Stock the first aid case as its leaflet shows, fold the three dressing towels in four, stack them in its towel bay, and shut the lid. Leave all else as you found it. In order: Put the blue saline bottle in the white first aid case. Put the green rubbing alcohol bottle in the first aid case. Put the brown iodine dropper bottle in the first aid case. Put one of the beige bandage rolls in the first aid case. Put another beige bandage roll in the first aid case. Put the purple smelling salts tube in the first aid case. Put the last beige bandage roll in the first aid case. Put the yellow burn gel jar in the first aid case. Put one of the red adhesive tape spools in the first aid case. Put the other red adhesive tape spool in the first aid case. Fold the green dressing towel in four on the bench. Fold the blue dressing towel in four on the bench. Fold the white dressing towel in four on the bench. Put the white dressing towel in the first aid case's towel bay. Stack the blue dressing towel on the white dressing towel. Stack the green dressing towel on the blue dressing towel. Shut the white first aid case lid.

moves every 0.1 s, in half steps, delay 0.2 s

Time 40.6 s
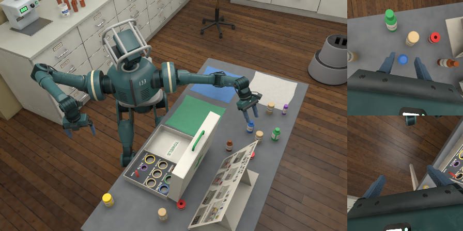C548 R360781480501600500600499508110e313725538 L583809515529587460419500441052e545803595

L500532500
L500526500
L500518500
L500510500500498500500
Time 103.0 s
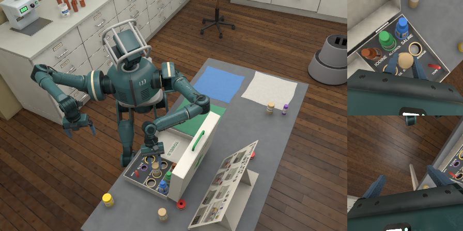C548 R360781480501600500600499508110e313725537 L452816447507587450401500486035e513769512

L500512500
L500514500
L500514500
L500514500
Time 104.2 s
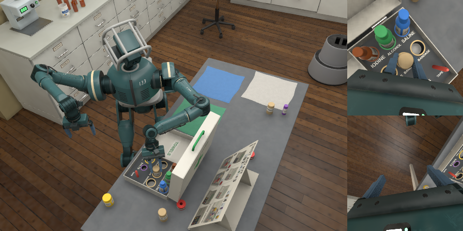C548 R360781480501600500600499508110e313725537 L452822447507586450401500486035e513773512

L500504500500500500514
L500502500
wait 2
L500498500
hold
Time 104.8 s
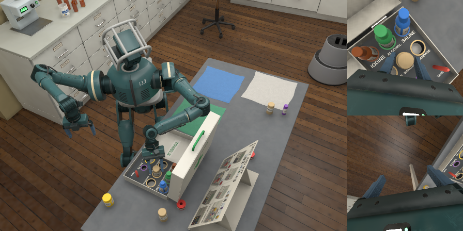C548 R360781480501600500600499508110e313725537 L452823447507586450401500486049e513773512

hold
L499484502
L500468504
L502450508
L505442515500500500503
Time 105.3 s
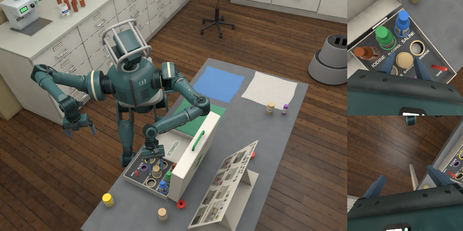C548 R360781480501600500600499508110e313725537 L451819447507586450401500486049e513771512

L519442534
L535450553501500498504
L547462568
L554476575500500500503e559484552
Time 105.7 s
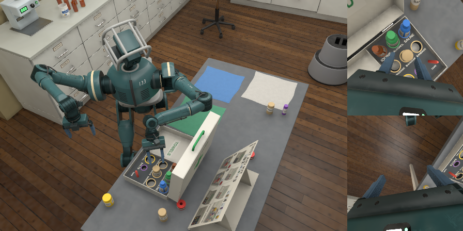C548 R360781480501600500600499508110e313725537 L456807455507586450401500486056e518766516

L557482577
L560482577502500501503
L563486576
L565488573501498498500
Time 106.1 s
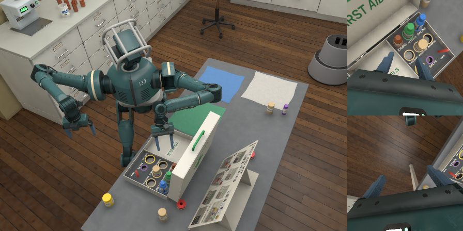C548 R360781480501600500600499508110e313725537 L468801471507586450401499486062e532764529

L571490571501492498500
L573494568503488499500
L577496566503488499500
L578496564501488498500
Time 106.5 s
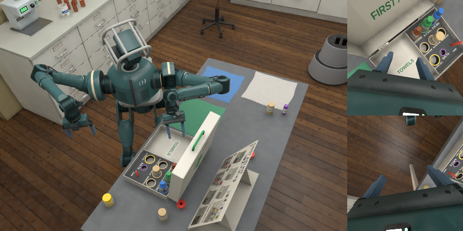C548 R360781480501600500600499508110e313725537 L483799487509586451402500481062e544766547

L582498562500488500500
L582500557500488500500
L586502555501486498500
L585502552503482499500
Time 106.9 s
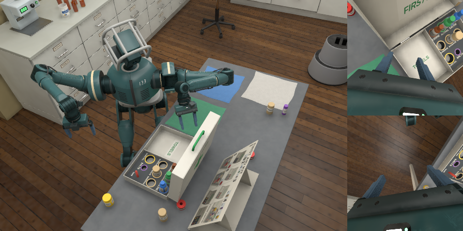C548 R360781480501600500600499508110e313725537 L501798501513586451404500473062e551772570

L587502549502478501500
L590504548500476500500
L591506544501474498500e486536581
L590506541501474498500
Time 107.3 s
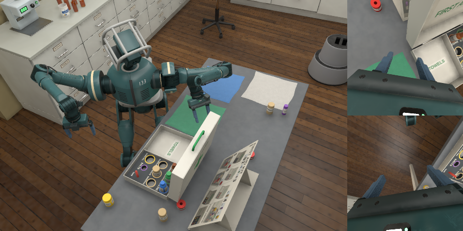C548 R360781480501600500600499508110e313725537 L520799512520587454409499458062e550779593

L591506539500476500500
L594506542500474500500
L593506541500474500500e478520545
L594506539501474498500e481516538
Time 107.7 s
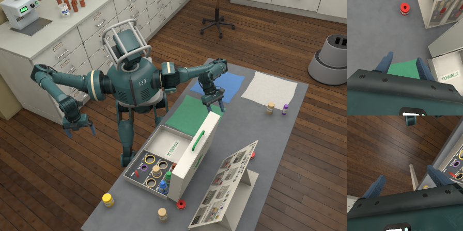C548 R360781480501600500600499508110e313725537 L541800521529587459419499441062e546785608

L592508538501476498500e482510531
L594510539500476500500e483508530
L593510536500476500500e488506523
L594510534500476500500e491504518
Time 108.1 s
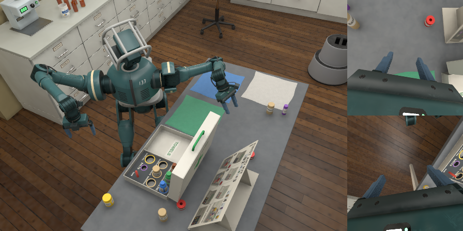C548 R360781480501600500600499508110e313725537 L561802530536587466431500427062e541788616

L593512533501478498500e495500508
L593512533501478498500e498502503
L591514532498478499500
L592514531498478499500
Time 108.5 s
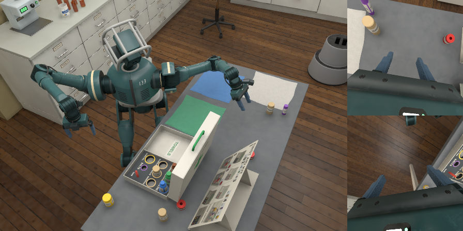C548 R360781480501600500600499508110e313725537 L583805538541587473445500416062e540789618

L592514531501478498500
L593514529500478500500e510494485
L590514530498478499500e513500475
L584512528499480497500
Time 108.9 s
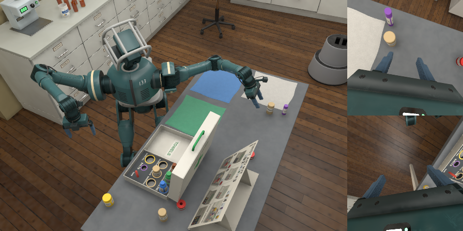C548 R360781480501600500600499508110e313725537 L600808545545587480458500409062e541787617

L567510522501484498500
L548508514500488500500
L526502505
L507500500
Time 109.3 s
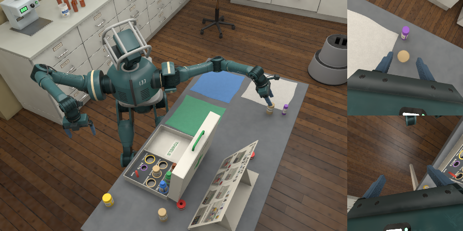C548 R360781480501600500600499508110e313725537 L618811551547587486472500404062e544786611

hold
L500500500
hold
L501508498
L499518497
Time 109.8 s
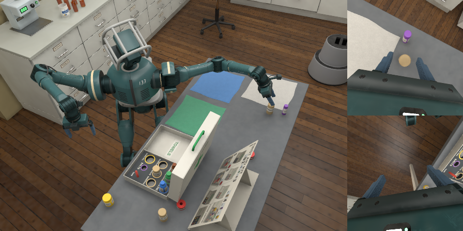C548 R360781480501600500600499508110e313725537 L619811551548587486472500404062e544785611

L498528496
L498534496
L498536496
L498534496e497508505
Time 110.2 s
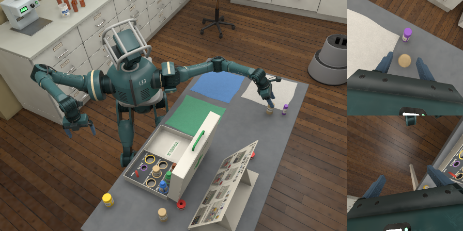C548 R360781480501600500600499508110e313725537 L619817551548587486473500404062e544786612

L497528498e499510502
L498520499e499506502
L500510500e499502502
L500504500
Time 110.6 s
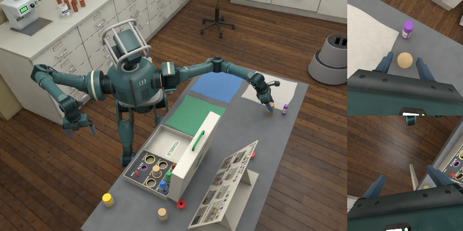C548 R360781480501600500600499508110e313725537 L619823550548587486472500404062e543787613

hold
hold
L500500500500500500495
hold
L500500500500500500495
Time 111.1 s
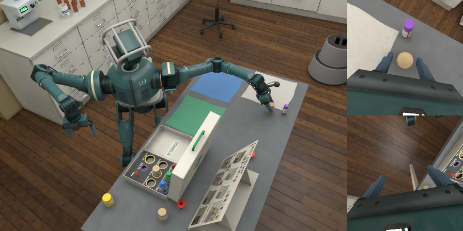C548 R360781480501600500600499508110e313725537 L619823550548587486472500404057e543787613

hold
L500500500500500500495
hold
L500500500500500500495
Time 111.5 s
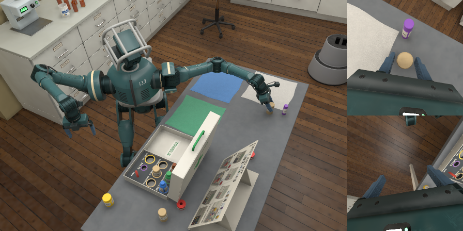C548 R360781480501600500600499508110e313725537 L619823550548587486472500404048e543787613

hold
L500500500500500500495
hold
L500500500500500500495
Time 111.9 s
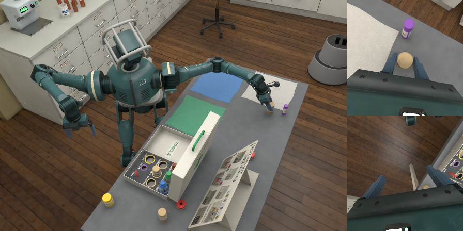C548 R360781480501600500600499508110e313725537 L619823550548587486472500404038e543787613

hold
L500500500500500500495
hold
L500500500500500500505
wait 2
L497484501
L493466500
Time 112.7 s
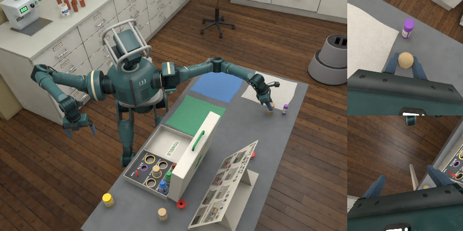C548 R360781480501600500600499508110e313725537 L619823550548587486472500404036e543787613

L486448500
L478440498
L455444488500508500500e497502505
L430454479501516498500e492510512
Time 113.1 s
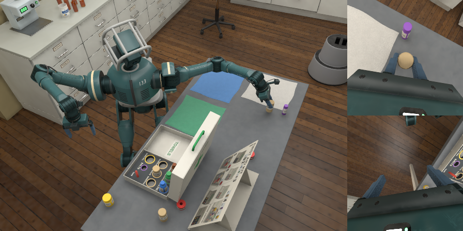C548 R360781480501600500600499508110e313725537 L616815550548587486472500404035e543786613

L416470472500522500500e490510515
L407482467500524500500e490510515
L403486466500524500500
L401486465501524503500
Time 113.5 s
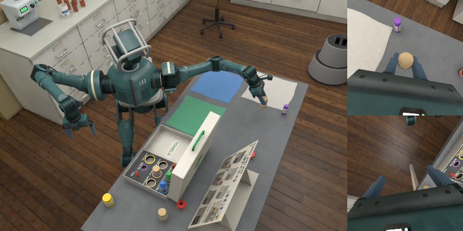C548 R360781480501600500600499508110e313725537 L601806545546586480460500408035e541788616

L401488465501526503500
L402488463500526500500e502504494
L401488462500524500500e506506487
L402490461499524502500e509500482
